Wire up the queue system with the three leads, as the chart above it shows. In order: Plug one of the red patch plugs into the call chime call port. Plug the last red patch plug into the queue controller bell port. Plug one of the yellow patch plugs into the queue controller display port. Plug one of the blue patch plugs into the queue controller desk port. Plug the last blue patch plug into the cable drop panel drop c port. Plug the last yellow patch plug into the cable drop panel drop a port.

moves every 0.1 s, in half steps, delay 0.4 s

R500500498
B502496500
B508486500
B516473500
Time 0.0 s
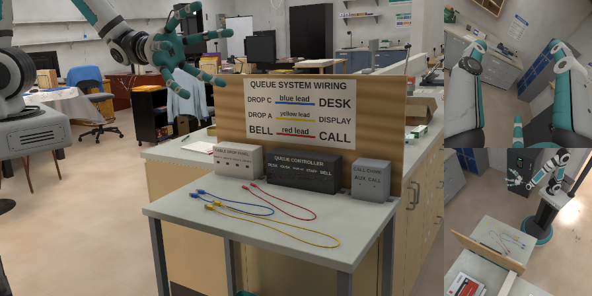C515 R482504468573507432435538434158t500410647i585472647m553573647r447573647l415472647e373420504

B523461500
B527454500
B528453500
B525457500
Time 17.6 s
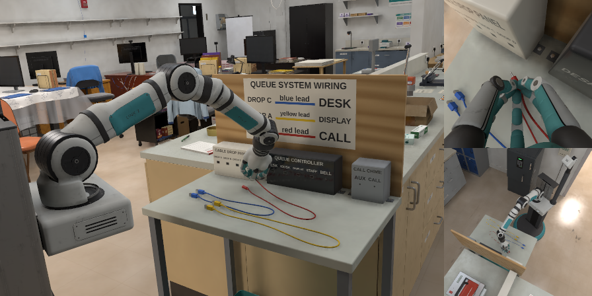C515 R513629631479580557544559433006t500490645i510496645m509509646r492507645l489496645e460525540

R530474471502508498500
R546472454500514496500
R557480443497518492500
R566484436497524488500
R568490436494530482500
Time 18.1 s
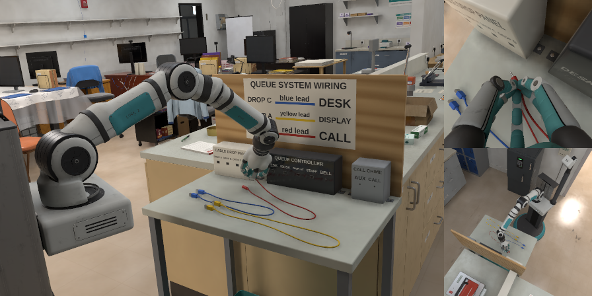C515 R514628630479580557544560433006t500490645i510497645m509509646r492507645l489496645e461524539

R565492438494532480500
R559494442494530478500
R555496447492528477500
R556496449492528475500
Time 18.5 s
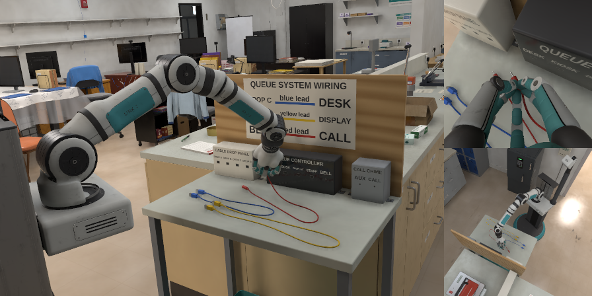C515 R527624619492581558537557426006t500490645i510497645m509509646r492507645l489496645e462518532

R554498451494530474500
R552500453496528474500
R552500453495526472500
R554500453495526472500
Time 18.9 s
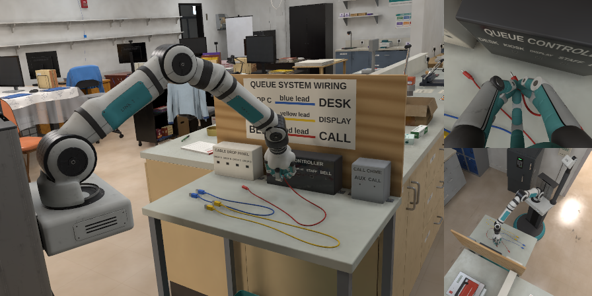C515 R543623605521583552526546415006t500490645i509497645m509509646r492507645l489496645e460511527

R556500453497526472500
R556504451497526470500
R558506449497526470500
R564506448499524470500
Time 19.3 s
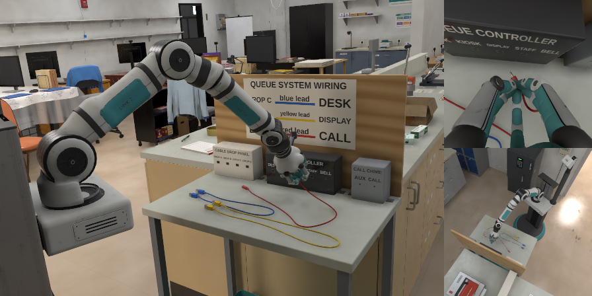C515 R554623596544579544518540410006t500490645i509497645m509509646r492507645l489496645e460509526

R571506445501524470500
R577508445501524470500
R582510448504520474500
R582512452504518478500
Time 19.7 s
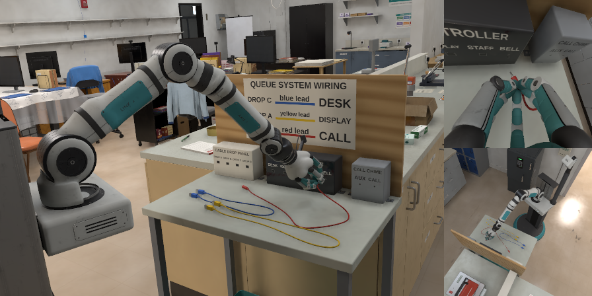C515 R568624585566568531508535407006t500490645i509497645m509509646r492507645l489496645e462512526

R573512465505514484500
R562510480505508488500
R546510496503504492500
R527508506503500494500
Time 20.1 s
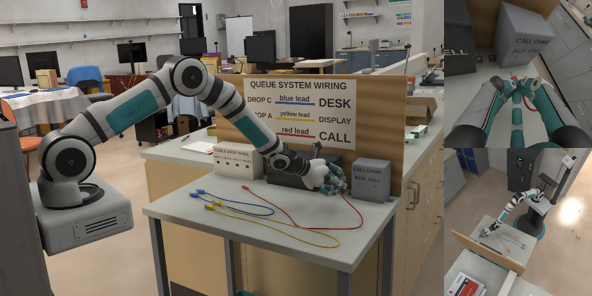C515 R585625574583552519499536407006t500490645i509497645m509509646r492507645l489496645e468522526

R511504507
hold
hold
hold
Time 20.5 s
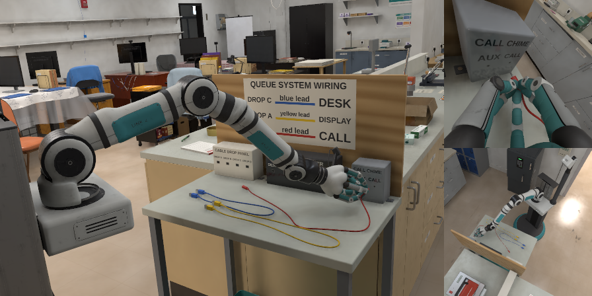C515 R600627569589543514496539408006t500490645i509497645m509509646r492507645l489496645e474534525

R500498498
hold
R508494501500504500500
R514492505
R511494507500502500500
R507496505
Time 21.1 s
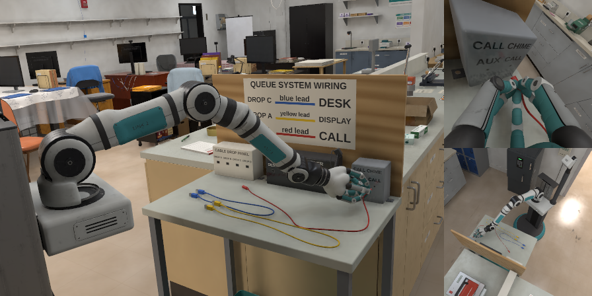C515 R602628570590542515497540408006t500490645i509497645m509509646r492507645l489496645e475537525

R505496508
R505496508
R503498506
R505498506
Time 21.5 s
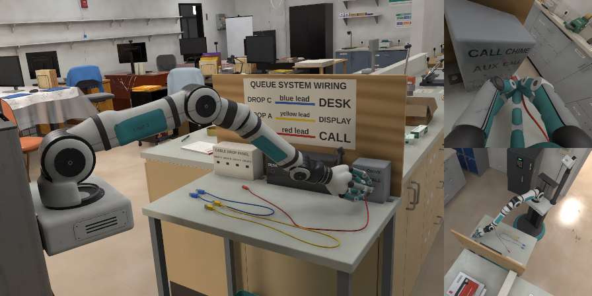C515 R604627571590542513495540408006t500490645i509497645m509509646r492507645l489496645e475539526

R505498508
R505498508
hold
hold
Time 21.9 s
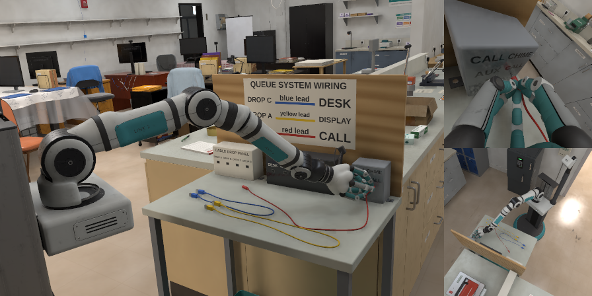C515 R605627572590542513495539408006t500490645i509497645m509509646r492507645l490496645e475541526

R500496502
hold
hold
R500496502502496500500t500501499i496501497m494495496r505497497l505502497
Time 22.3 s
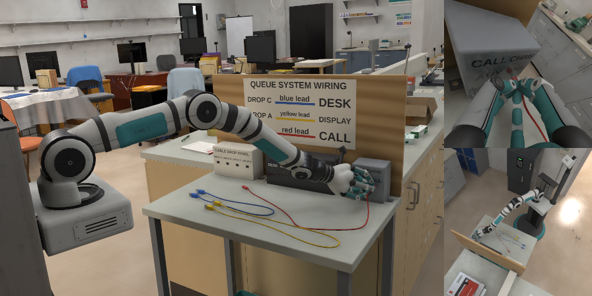C515 R606627573590542513495539408007t500490645i509497645m509509646r492508645l490496645e475543527

R500496502502494498500t500494501i504499500m499503499r499504500l496499500
R502498498503490494500t500489502i510497502m503507501r496509502l491498502
R504502496505486493500i510497502m503508501r496509502l491498502
R505504491505486493500m503507501r496509502l493498501
R503508488503486494500m502505500
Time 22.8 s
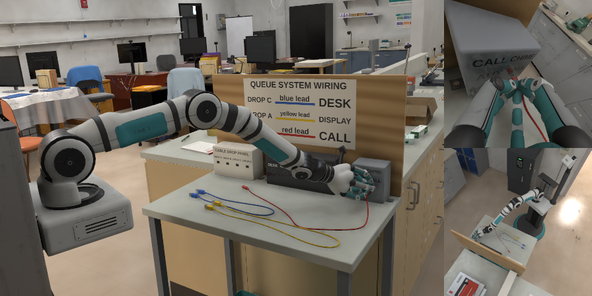C515 R606627574590542515497540408009t500489645i510497645m510510646r492509645l489496645e475543526

R503508488503484494500m501501500r499501500
R503508488505484493500t500503500i498501500m499498500r501498500l502501500
R503506490505484493500t500506500i495502500m497496500r503495500l504501500
R501504494504486496500t500501499m497496500
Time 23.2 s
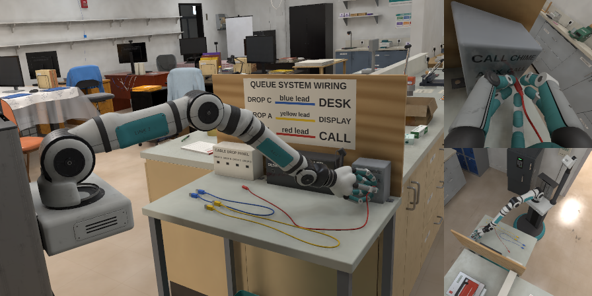C515 R607628573590537524507542410027t500479647i519494647m512517647r488518647l481494647e476543524

R501502494502492498500i495501500m497495500r503495500l505501500
Ri494501500m497495500r503495500l505502500
Ri494502500m497495500r503495500
Ri499500499m496495499r504495499l505502500
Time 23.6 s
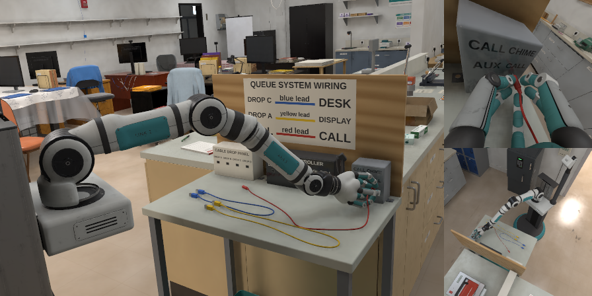C515 R608630572587532537520545413023t500480648i517495647m511515647r489516647l483494647e479546519

R498496498m496495500r504495500l505502500
R500496500m496495500r504495500l505502500
R500494502m496495500r504495500l506502499
R502492504i498500499m495494500r505493500l503501498
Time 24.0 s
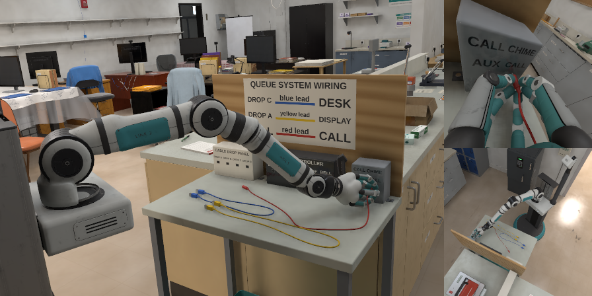C515 R608630572587531538521545413016t500478647i514496648m508510647r492511647l487496647e479546519

R505492508t500511495i485505492m489487489r510486489l516505490
R505496512t500519490i473509481m482477476r518476476l527510478
R507496513t500524485i465511471m477471464r522470464l535512468
R509496513i467509472m478472466r521471466
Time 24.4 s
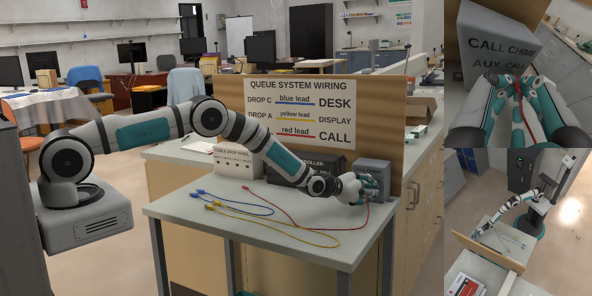C515 R608630572587532538521545413012t500478647i515495647m507508649r494509649l490496648e479546519

R511496513t500520487i467508473m478471468r520471468l533510471
R513496515i468507475
Rt500518489i468506475r520471469
R507496505t500519487i468508474
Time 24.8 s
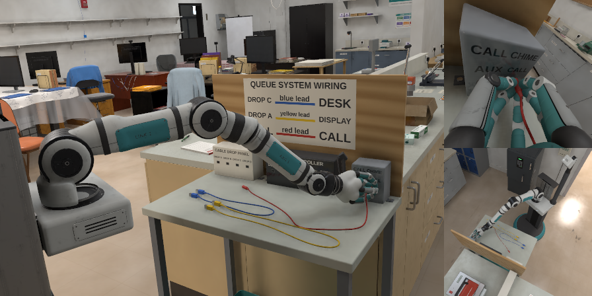C515 R609629574587532538521545413006t500484644i512499645m506507647r496507647l492498646e479548520

R504496500
R501498494
R501498494
R502498496500500500500
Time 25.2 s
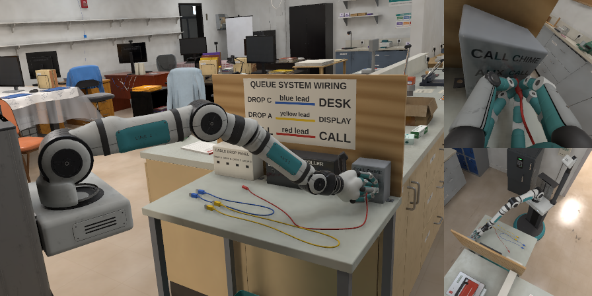C515 R609629575587532538521545413006t500485643i512499645m506507647r496507647l492498646e479549520

hold
hold
R502498496
R501498494t500515491i475506482m483477478r516477478l526508480
